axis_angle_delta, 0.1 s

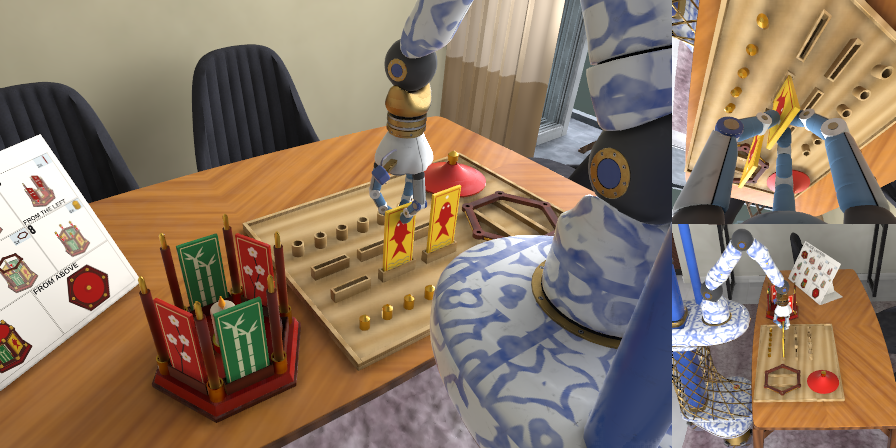R 420 14 882, 1 0 -100, 100 0 1, 12, tips 0 -14 146, 11 7 147, -12 7 146. Base. Camera -162 483 1366, 71 -42 -57, -52 -86 -1

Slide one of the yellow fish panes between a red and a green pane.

position: 0.0 0.0 0.1; gripper: 0.3; thumb: 0.0 0.4 0.0; index: -0.4 -0.3 0.0; middle: 0.4 -0.2 0.0
base: 0.0 0.0 0.0
